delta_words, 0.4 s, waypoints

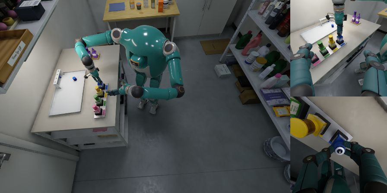R -447 911 725, 1 100 0, -71 1 71, 19, tips 0 -17 145, 12 18 146, -12 19 146. L -246 776 563, -71 47 53, 63 8 77, 126, tips 0 75 145, 12 -74 147, -12 -74 147. Base. Camera 1874, -4 85 52, 100 5 0

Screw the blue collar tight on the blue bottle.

R right 0 ccw 11 open 4t500497500i500502500m500502500 L right 0
